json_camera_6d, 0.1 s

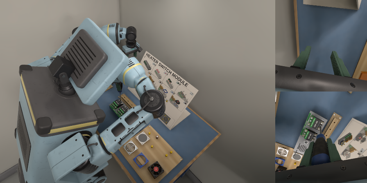R -101 -29 1032, 3 64 77, 17 -76 63, 29. L -47 -230 1300, -3 64 76, -85 38 -36, 51. Base. Camera 973, 4 -64 -76
{"right": {"position": [-0.101, -0.029, 1.032], "rotation": [-0.985, -0.113, 0.131, 0.171, -0.758, 0.629], "gripper": 0.029}, "left": {"position": [-0.047, -0.230, 1.300], "rotation": [0.522, 0.662, -0.538, -0.852, 0.383, -0.357], "gripper": 0.051}, "base": [0.000, 0.000, 0.000]}

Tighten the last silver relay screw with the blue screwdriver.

{"right": {"position": [-0.103, -0.025, 1.033], "rotation": [-0.762, -0.471, 0.443, 0.647, -0.571, 0.506], "gripper": 0.000}, "left": {"position": [-0.047, -0.230, 1.301], "rotation": [0.522, 0.662, -0.538, -0.852, 0.383, -0.357], "gripper": 0.051}, "base": [0.000, 0.000, 0.000]}
